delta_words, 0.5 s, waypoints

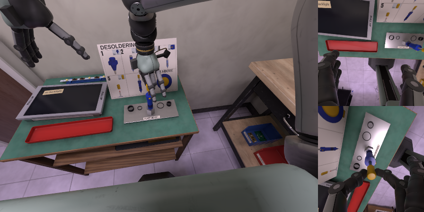R -44 362 370, 0 100 -6, 56 -5 -83, 12, tips 0 -15 143, 23 82 144, 0 14 145, -23 81 144. L -305 209 338, 0 100 0, 99 0 12, 126, tips 0 76 145, 23 -74 147, 0 -74 147, -23 -74 147. Camera 580, 0 81 59, 100 0 0

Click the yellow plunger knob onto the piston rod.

R down 2 tipaway 0 open 7t500495500i500500500m500504501r500500500 L right 0
